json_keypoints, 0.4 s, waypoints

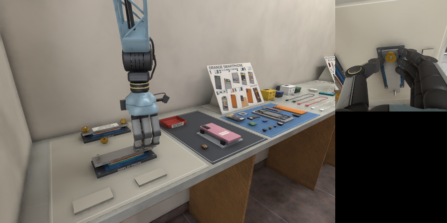R 738 -3 58, 0 0 -100, -94 35 0, 33, tips 0 -30 176, 30 25 178, 0 26 178, -30 24 178. Base. Camera 278 324 358, 68 -66 -33, -70 -71 -1
{"arm": {"points": [738.0, -2.7, 178.0, 762.7, -12.2, 58.0, 713.1, 6.4, 58.0], "thumb": [0.0, -30.2, 175.7], "index": [30.3, 25.2, 177.9], "middle": [0.0, 26.1, 177.6], "ring": [-30.3, 24.2, 177.9]}, "base": [0.0, 0.0, 0.000]}

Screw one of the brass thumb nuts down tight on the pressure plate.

{"arm": {"points": [731.6, -2.5, 178.7, 756.6, 1.7, 58.6, 706.2, -6.8, 58.7], "thumb": [0.0, -29.0, 176.0], "index": [30.3, 25.0, 178.0], "middle": [0.0, 26.2, 177.6], "ring": [-30.3, 25.8, 178.2]}, "base": [0.1, 0.0, 0.000]}
